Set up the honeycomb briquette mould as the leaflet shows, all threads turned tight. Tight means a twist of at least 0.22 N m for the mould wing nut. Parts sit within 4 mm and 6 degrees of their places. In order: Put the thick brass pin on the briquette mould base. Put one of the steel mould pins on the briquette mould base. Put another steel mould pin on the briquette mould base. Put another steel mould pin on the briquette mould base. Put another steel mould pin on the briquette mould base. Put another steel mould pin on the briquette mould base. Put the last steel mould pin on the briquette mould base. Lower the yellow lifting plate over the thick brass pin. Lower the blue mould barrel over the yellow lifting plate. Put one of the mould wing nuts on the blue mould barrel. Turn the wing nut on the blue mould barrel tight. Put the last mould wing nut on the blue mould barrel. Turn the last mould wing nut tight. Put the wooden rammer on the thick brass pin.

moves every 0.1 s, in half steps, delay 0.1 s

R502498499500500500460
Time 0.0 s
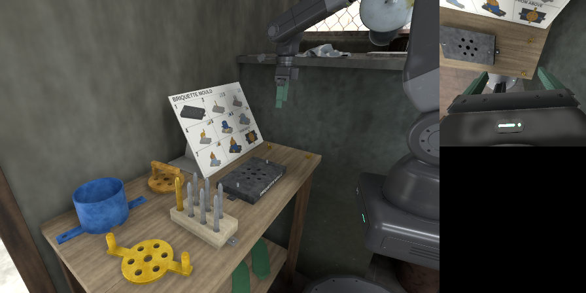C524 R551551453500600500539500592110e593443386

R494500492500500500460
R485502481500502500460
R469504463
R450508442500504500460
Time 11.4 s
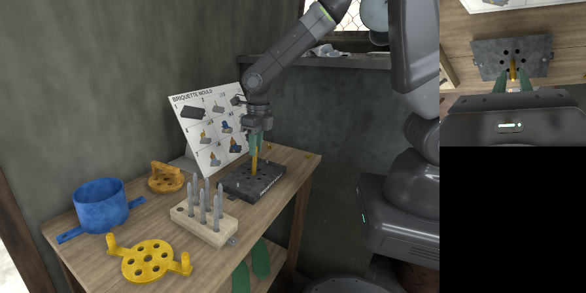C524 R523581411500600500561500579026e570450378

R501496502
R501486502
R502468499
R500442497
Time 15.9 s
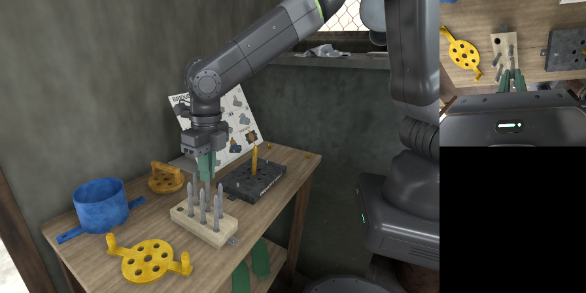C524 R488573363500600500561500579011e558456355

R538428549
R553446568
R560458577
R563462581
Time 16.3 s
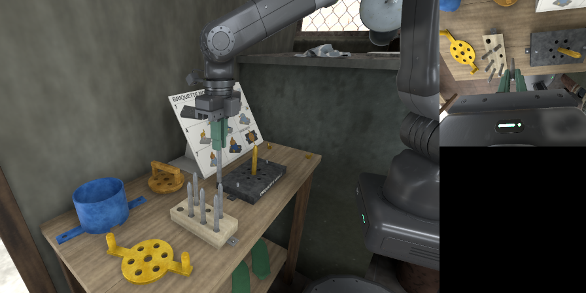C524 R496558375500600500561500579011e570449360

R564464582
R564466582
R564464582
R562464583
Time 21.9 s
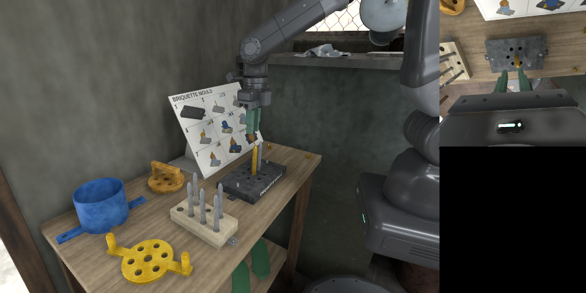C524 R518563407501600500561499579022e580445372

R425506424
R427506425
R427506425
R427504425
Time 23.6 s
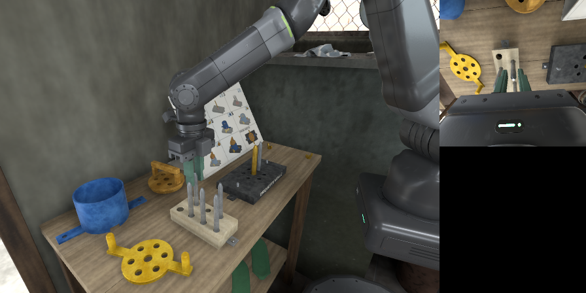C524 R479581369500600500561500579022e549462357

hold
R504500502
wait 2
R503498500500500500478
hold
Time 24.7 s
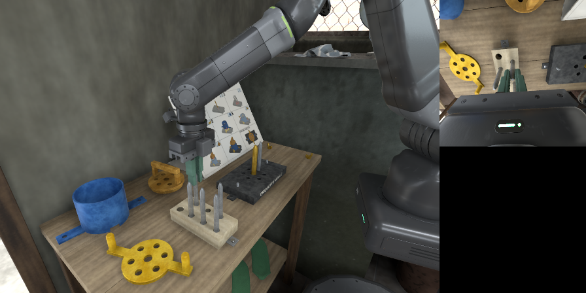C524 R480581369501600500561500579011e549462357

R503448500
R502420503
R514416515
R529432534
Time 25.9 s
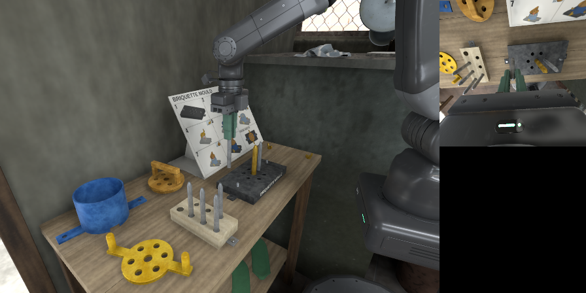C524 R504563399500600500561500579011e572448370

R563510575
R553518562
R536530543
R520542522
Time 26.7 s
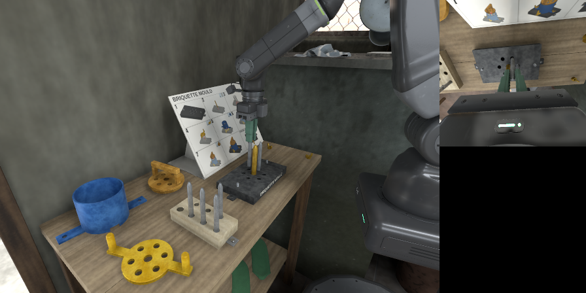C524 R520574419501600500561500579011e572449380

R502498499
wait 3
R502500499
R502504499
R502508499
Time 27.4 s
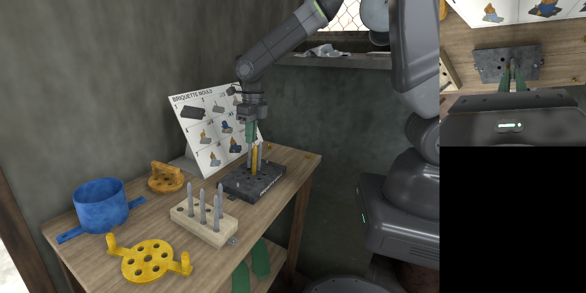C524 R520575419501600500561500579011e572450380

R502510499
R502510499
R503510498
R504510499
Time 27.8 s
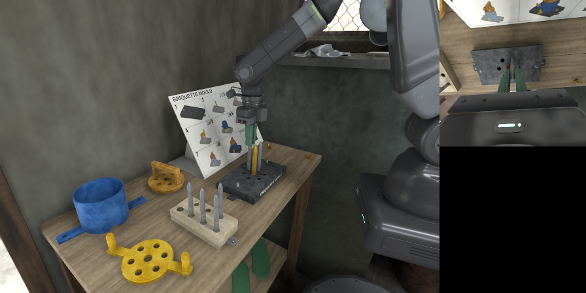C524 R520577419500600500561500579011e570451381

R502508499
R502508499
R502510499
R503510500
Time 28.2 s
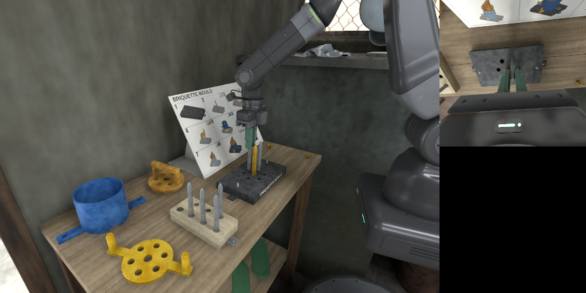C524 R520580419501600500561500579011e568452382

R503506500
hold
hold
R502500499500500500511
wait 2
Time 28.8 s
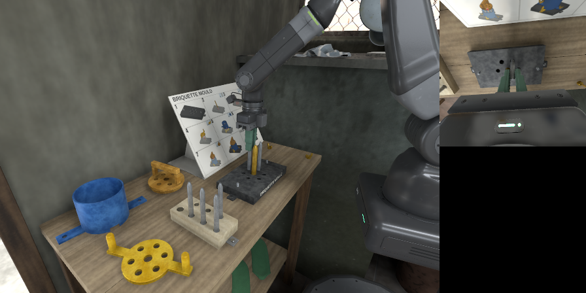C524 R520581419500600500561500579011e567452382

hold
hold
hold
R502496499
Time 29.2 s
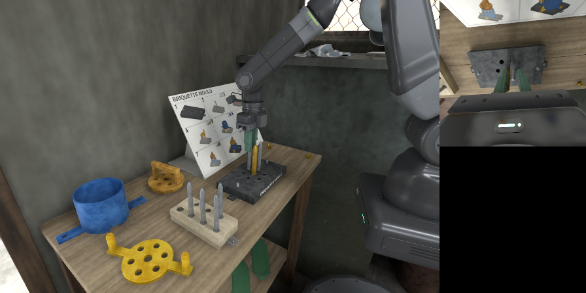C524 R520582419500600500561500579022e567452382

R500482500
R500464500
R503440498
R500422490
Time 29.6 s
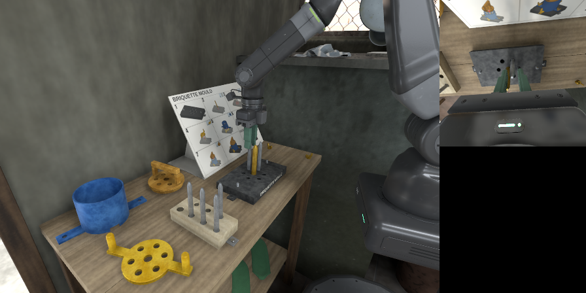C524 R520578419500600500561500579022e570451381

R489428470
R480450448
R471476424
R464496409
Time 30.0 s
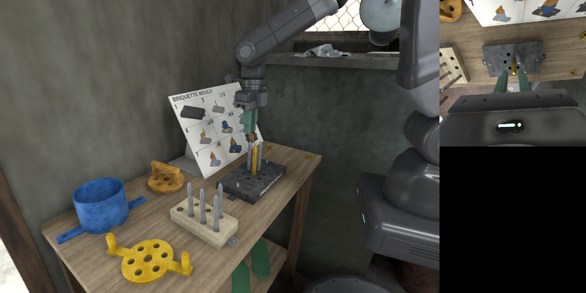C524 R518563413500600500561500579022e578446375

R462504403
R462506403
R462506403
R462506403
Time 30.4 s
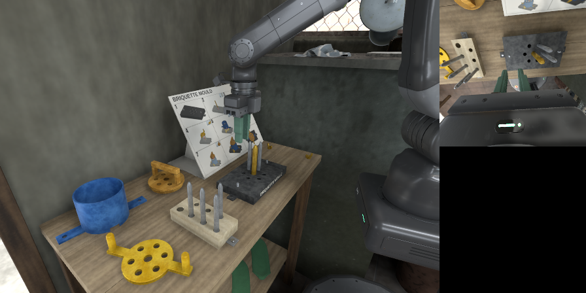C524 R509564392501600500561499579022e576446367

R462506403
R464506404
R467506412
R471514424
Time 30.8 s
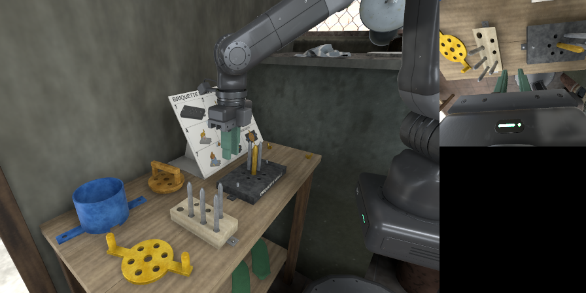C524 R501565370501600500561499579022e571448359

R480534445
R490552467
R496556488
R500550497
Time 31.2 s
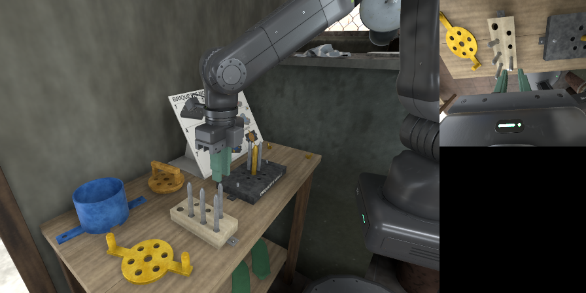C524 R496572357501600500561499579022e564452353

R503536500
R503520500
R501508502
hold
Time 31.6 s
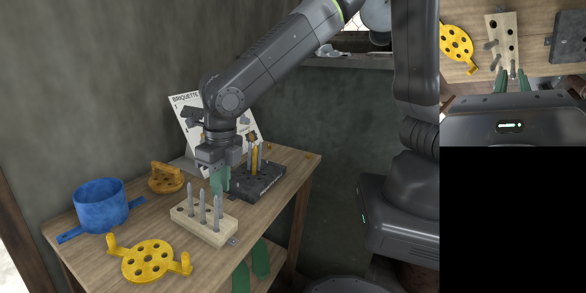C524 R495581357501600500561500579022e559455351

hold
R503498500501500502478
hold
hold
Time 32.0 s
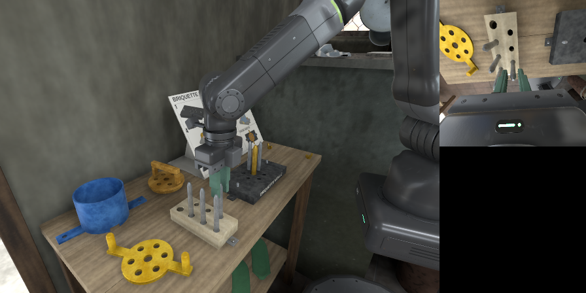C524 R495582357500600500561500579022e559456351

hold
hold
R502488503
R502474503
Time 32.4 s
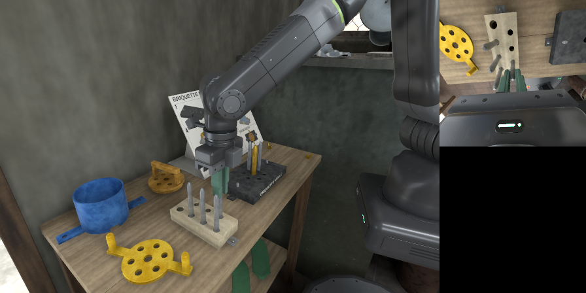C524 R495581357500600500561500579011e559455351

R504450502
R505424504
R516422521
R533442545
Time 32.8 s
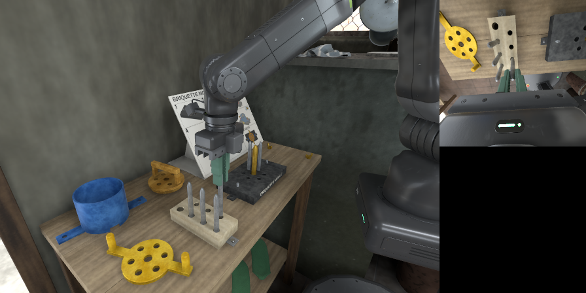C524 R495571357500600500561500579011e566451353

R547468567
R558484581
R563494588
R563496591
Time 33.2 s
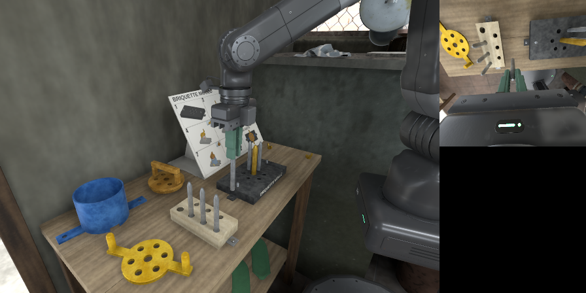C524 R505563371500600500561500579011e576446359

R563496591
R564494589
R563496588
R560496587
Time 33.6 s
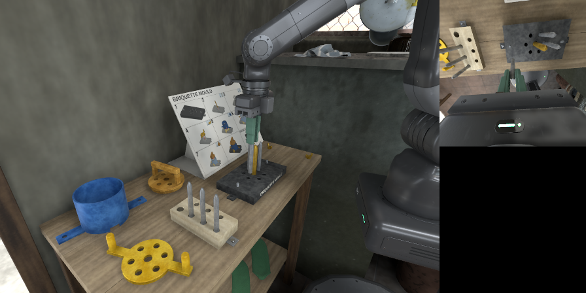C524 R519562391500600500561500579011e585443366

R553508578
R543526562
R528542539
R512552519
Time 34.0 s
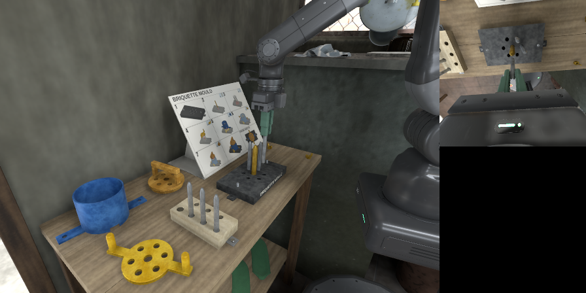C524 R530564408500600500561500579011e588442372

R504546505
R502530499
R503514498
R502504499
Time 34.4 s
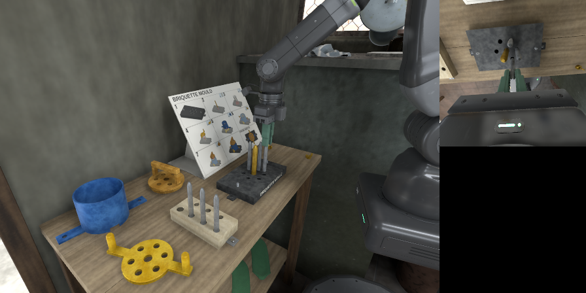C524 R532574410500600500561500579011e581445375

hold
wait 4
R500498500
hold
hold
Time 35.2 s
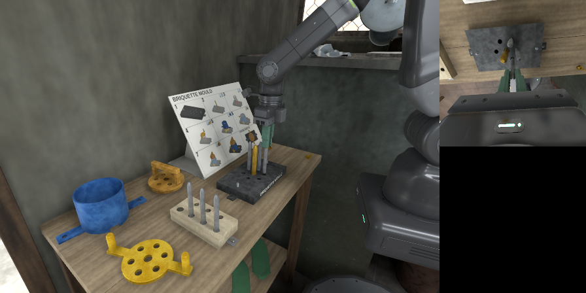C524 R532575410500600500561500579011e580445375

R502500499
hold
R502502499
R502504499
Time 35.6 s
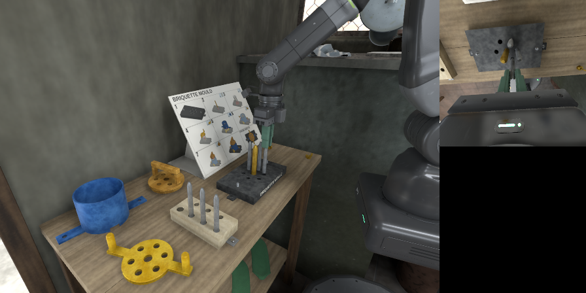C524 R532575410500600500561500579011e580445375

R502508499
R502508499
R502508499
R502510499
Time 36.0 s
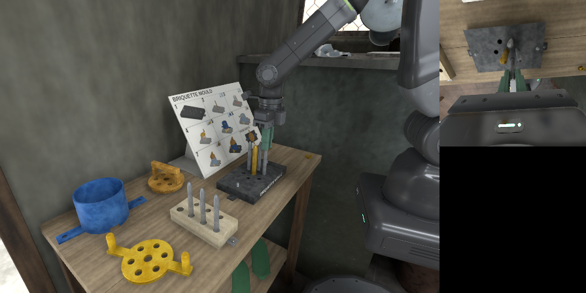C524 R532577410500600500561500579011e579446376

R502510499
R500510500
R500510500
R502510499
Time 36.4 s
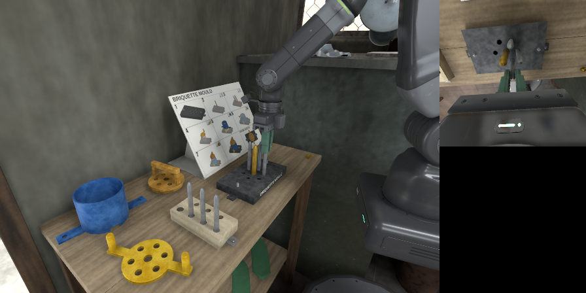C524 R532580410500600500561500579011e577447376

R502508499
R502508499
hold
hold
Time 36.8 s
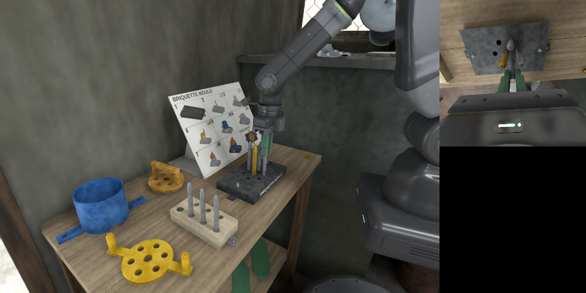C524 R532582410500600500561500579011e575448377

R502502499499500498511
hold
hold
hold
R503494500
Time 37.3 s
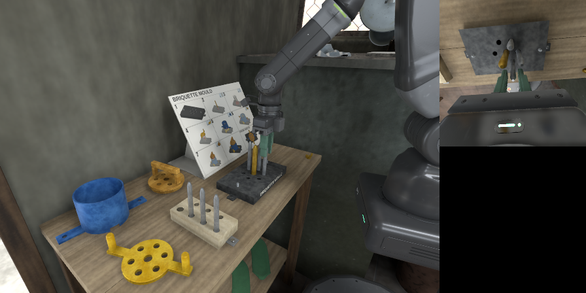C524 R532582410501600500561500579022e574448377

R503482500
R502464499
R499440498
R494424492
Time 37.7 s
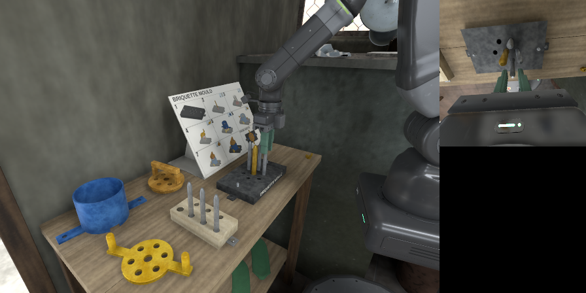C524 R532578410501600500561500579022e578446376

R481430479
R463448463
R443476446
R431496434
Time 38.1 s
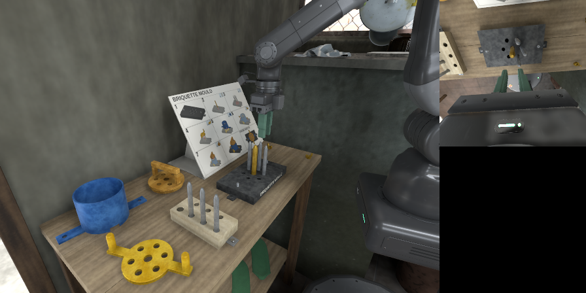C524 R527563405500600500561500579022e586443371

R428504430
R428504430
R428504430
R428504430
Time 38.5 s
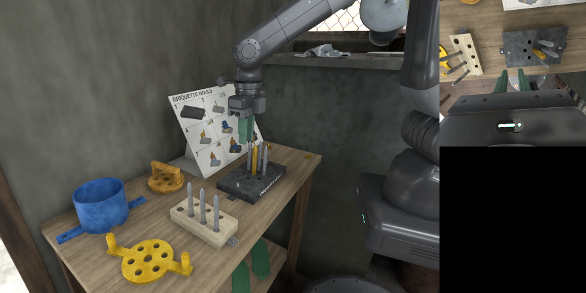C524 R511563390501600500561499579022e578445366

R428504430
R428504430
R428504430
R430506433
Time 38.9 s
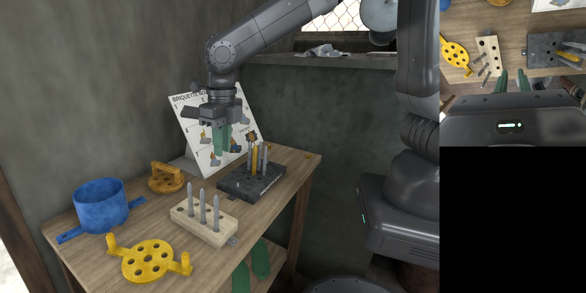C524 R494565374501600500561499579022e567450360

R438508439
R448516449
R465536464
R482552481
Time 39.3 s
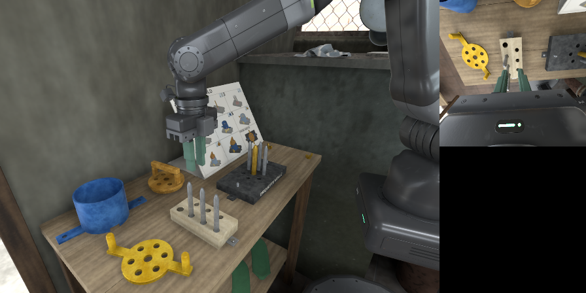C524 R480567361501600500561499579022e556457354

R494554492500500503500
R502548499
R502532503
R502518503
